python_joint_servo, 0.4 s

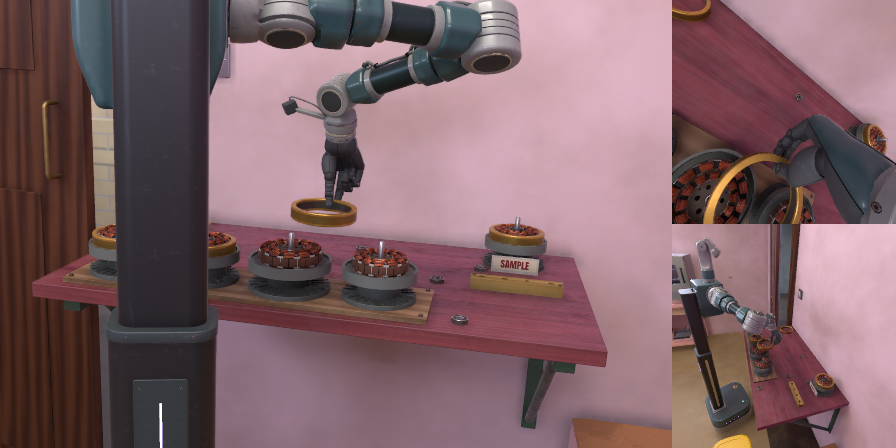R joints 63 83 -91 128 50 -64 77, 369 -292 165, -29 12 -95, 89 -34 -32, 6, tips 15 34 125, 24 54 125, 7 56 125, -10 43 55, -22 42 51. Torso joints 847. Base. Camera -1071 -97 478, 96 -14 -24, -13 -99 4
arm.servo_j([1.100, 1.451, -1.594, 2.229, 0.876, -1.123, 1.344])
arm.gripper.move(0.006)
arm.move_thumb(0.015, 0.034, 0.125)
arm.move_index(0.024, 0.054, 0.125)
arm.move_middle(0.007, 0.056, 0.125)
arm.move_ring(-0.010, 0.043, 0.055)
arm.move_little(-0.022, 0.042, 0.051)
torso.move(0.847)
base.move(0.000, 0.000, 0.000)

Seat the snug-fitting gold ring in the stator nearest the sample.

arm.servo_j([1.025, 1.724, -1.623, 2.236, 0.902, -0.946, 1.259])
arm.gripper.move(0.000)
arm.move_thumb(0.018, 0.057, 0.116)
arm.move_index(0.022, 0.047, 0.123)
arm.move_middle(0.006, 0.048, 0.121)
arm.move_ring(-0.011, 0.043, 0.056)
